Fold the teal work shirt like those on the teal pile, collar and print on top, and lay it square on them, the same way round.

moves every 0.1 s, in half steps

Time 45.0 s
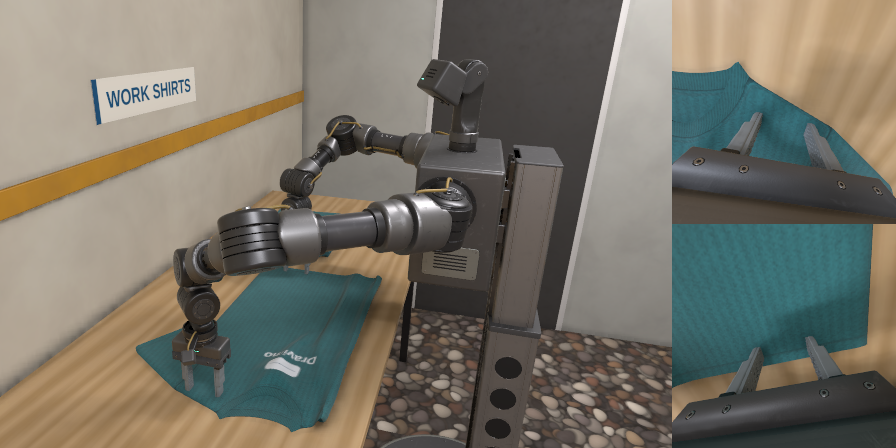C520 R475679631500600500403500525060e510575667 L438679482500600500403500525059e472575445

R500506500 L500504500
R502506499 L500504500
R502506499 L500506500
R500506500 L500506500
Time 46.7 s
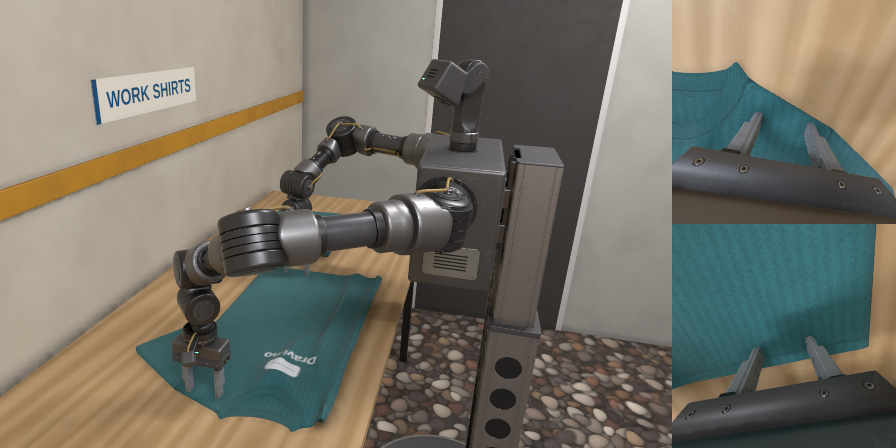C520 R475680631500600500403500525058e510576667 L438680482500600500403500525053e472576445

R500506500
hold
R500506500500500500493 L500506500500500500493
hold
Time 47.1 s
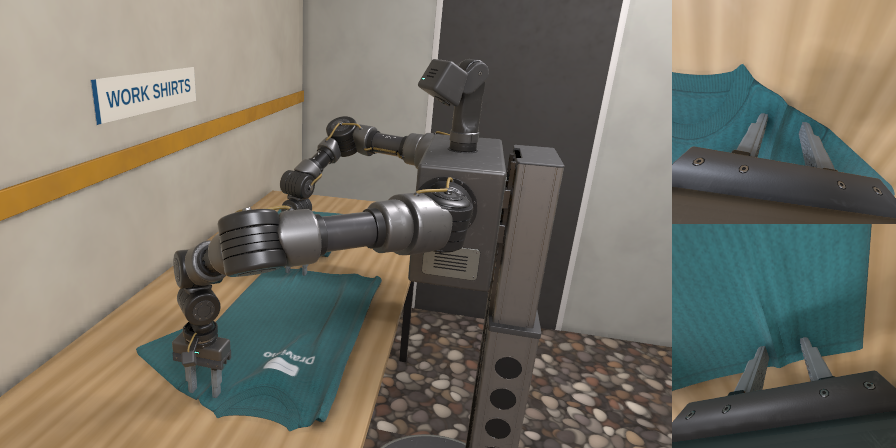C520 R475680631500600500403500525045e510576667 L438680482500600500403500525045e472576445

R500504500
hold
R500506500500500500493 L499508498500500500493
hold
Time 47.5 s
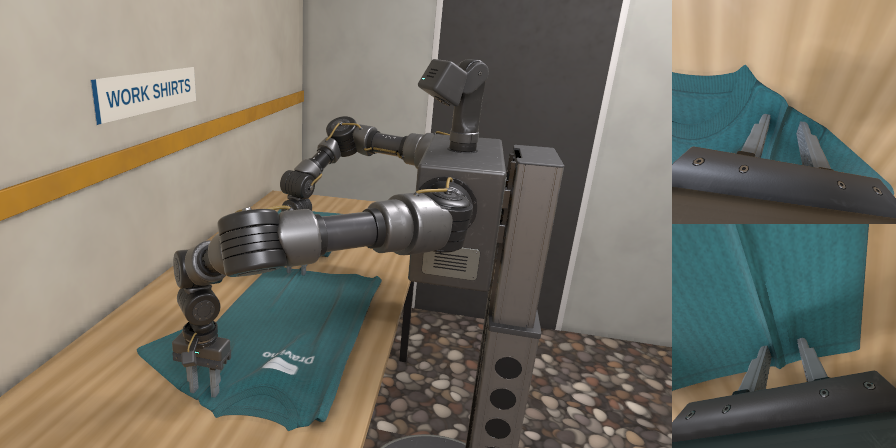C520 R475680630499600500403499525039e510576667 L438680482500600500403500525039e472576445

L499506498
hold
R498506501500500500492 L499506498500498500492
hold
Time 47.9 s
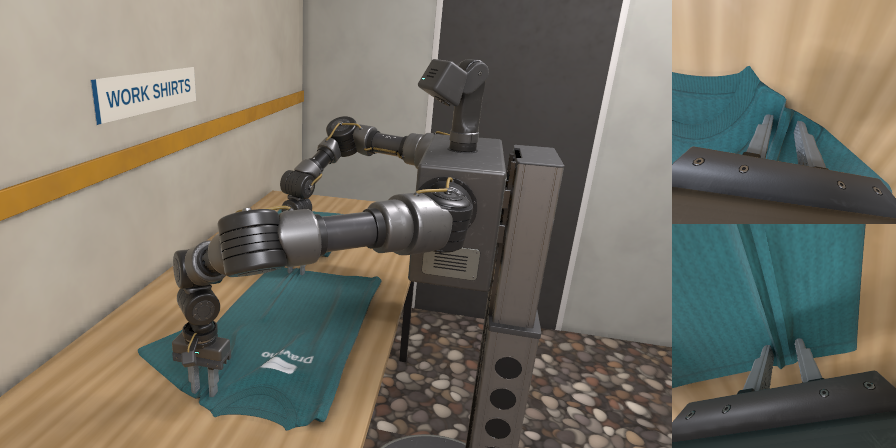C520 R475680630499600500403499525031e510576667 L438680482500600500403500524031e472576445

L500506500500500500500
hold
R501504502502500499493 L499508498500500500493
R501506502
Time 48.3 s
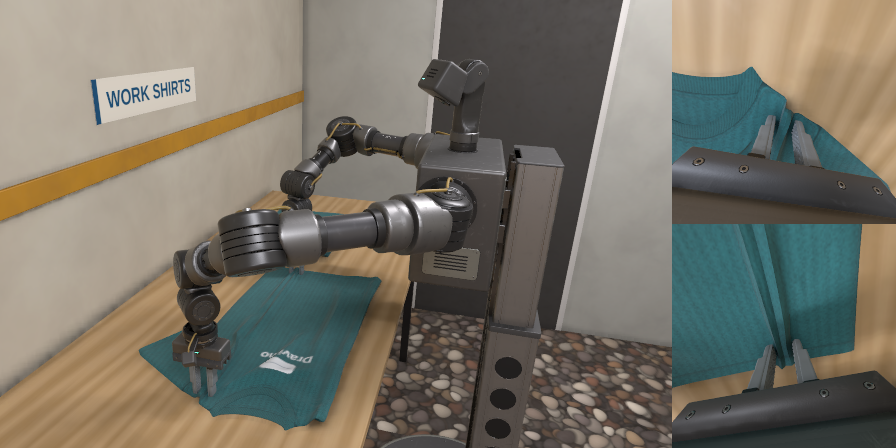C520 R476680630500600500403499525024e510576667 L438680482500600500403500525025e472576445

L499506498
hold
R498506501499500498493 L499506498500500500492
hold
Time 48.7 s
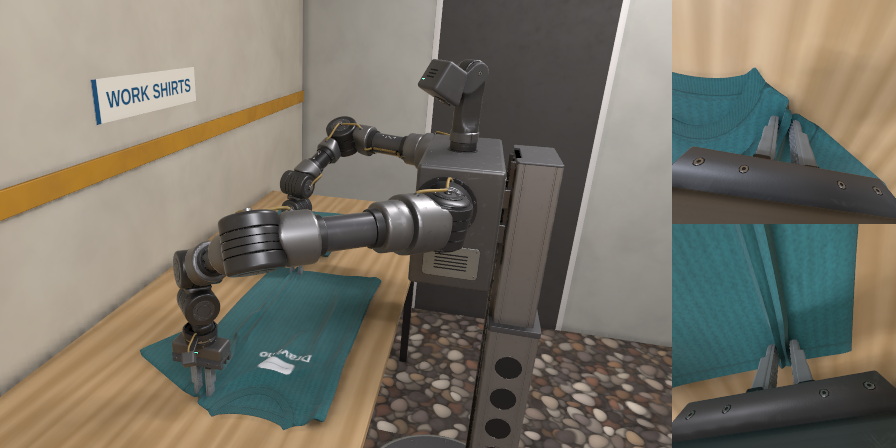C520 R475680630500600500403500525017e510576667 L438680482500600500403500525017e472576445

hold
hold
R501506502500500500493 L500508500500500500493
hold
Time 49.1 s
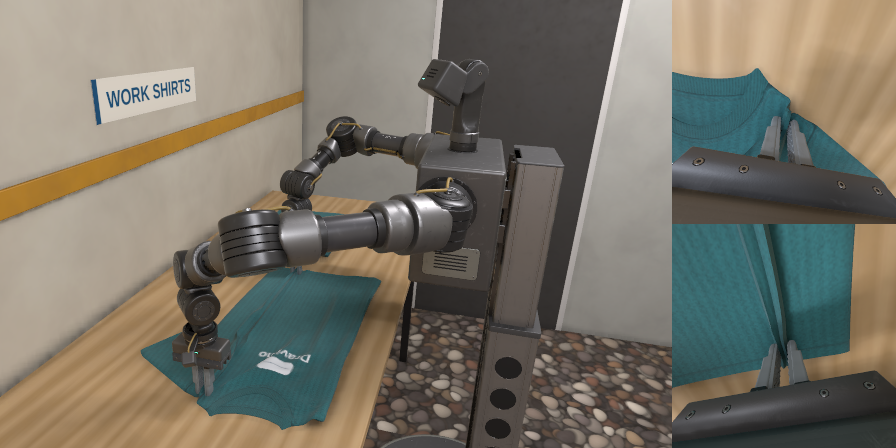C520 R475680630500600500403500525011e510576667 L438680482500600500403500525011e472576445

L499506498
hold
R500506500502500499494 L499506498500500500495
R500506500502500499494 L502506499500500500495
L502506499
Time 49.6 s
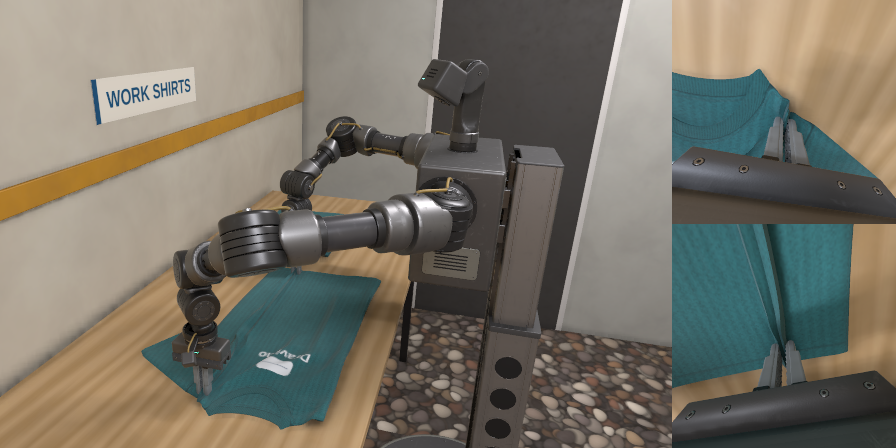C520 R475680630500600500403500525008e510576667 L438680482499600500403499525005e472576444

hold
hold
L502508499499500498490
hold
